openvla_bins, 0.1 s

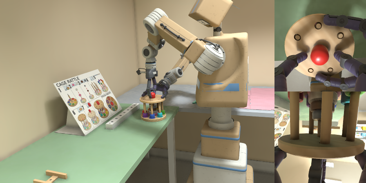R 89 24 1402, -51 45 -73, 84 8 -54, 106, tips 0 -62 146, 0 61 147. L 84 15 1389, 7 97 24, 39 -25 89, 49, tips 0 34 146, 0 -32 147. Base. Camera 495, -7 -97 -24

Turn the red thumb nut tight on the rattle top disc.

128 128 128 128 128 128 184 128 128 128 128 128 128 128 128 128 128 128 128 105 128 128 128 128 128 128 128 128 128
